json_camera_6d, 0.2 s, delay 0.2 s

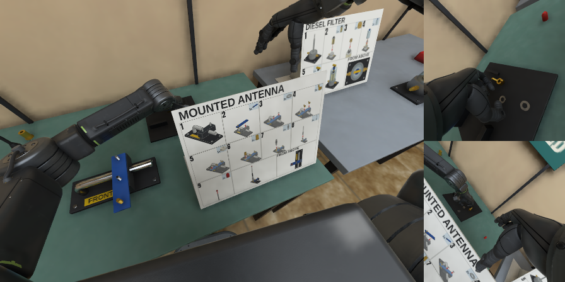R 141 -186 364, -1 58 82, -63 -64 44, 81, tips 13 -10 103, 18 89 104, 3 90 105, -11 90 102, -24 88 86. L -133 -106 661, 0 57 82, -11 82 -57, 15, tips 14 -20 91, 14 -58 92, 5 -37 63, -8 -34 56, -18 -33 50. Base. Head -14 55. Camera 512, 0 -57 -82
{"right": {"position": [0.141, -0.186, 0.364], "rotation": [-0.777, 0.512, -0.366, -0.629, -0.638, 0.445], "gripper": 0.081, "thumb": [0.013, -0.010, 0.103], "index": [0.018, 0.089, 0.104], "middle": [0.003, 0.090, 0.105], "ring": [-0.011, 0.090, 0.102], "little": [-0.024, 0.088, 0.086]}, "left": {"position": [-0.133, -0.106, 0.661], "rotation": [0.994, 0.089, -0.062, -0.109, 0.815, -0.569], "gripper": 0.015, "thumb": [0.014, -0.020, 0.091], "index": [0.014, -0.058, 0.092], "middle": [0.005, -0.037, 0.063], "ring": [-0.008, -0.034, 0.056], "little": [-0.018, -0.033, 0.050]}, "base": [0.000, 0.000, 0.000], "head": [-0.243, 0.958]}

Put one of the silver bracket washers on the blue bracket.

{"right": {"position": [0.141, -0.186, 0.364], "rotation": [-0.777, 0.512, -0.366, -0.629, -0.638, 0.445], "gripper": 0.081, "thumb": [0.013, -0.010, 0.103], "index": [0.018, 0.089, 0.104], "middle": [0.003, 0.090, 0.105], "ring": [-0.011, 0.090, 0.102], "little": [-0.024, 0.088, 0.086]}, "left": {"position": [-0.135, -0.090, 0.682], "rotation": [0.995, 0.084, -0.058, -0.102, 0.815, -0.570], "gripper": 0.015, "thumb": [0.014, -0.020, 0.091], "index": [0.014, -0.058, 0.092], "middle": [0.005, -0.036, 0.062], "ring": [-0.009, -0.034, 0.055], "little": [-0.018, -0.033, 0.051]}, "base": [0.000, 0.000, 0.000], "head": [-0.242, 0.958]}
